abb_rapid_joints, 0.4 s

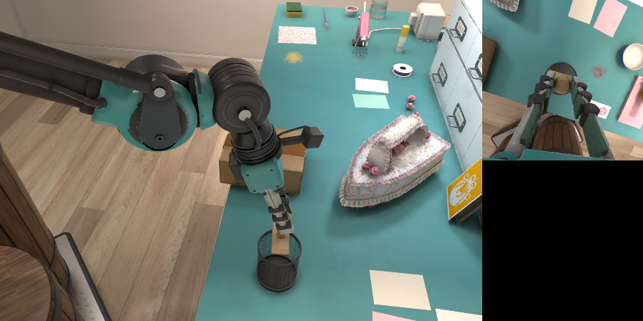R joints -67 17 117 -3 73 -166, 485 562 189, 17 25 -95, 81 -59 -1, 28. Camera 781 265 708, -59 42 -69, 58 82 0
MoveAbsJ [-66.7,17.4,117.3,-3.5,72.6,-166.3], vmax, fine, tool0;
g_MoveTo 27.5;

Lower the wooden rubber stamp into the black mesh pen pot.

MoveAbsJ [-66.7,18.6,120.0,-3.4,72.6,-166.3], vmax, fine, tool0;
g_MoveTo 0.0;
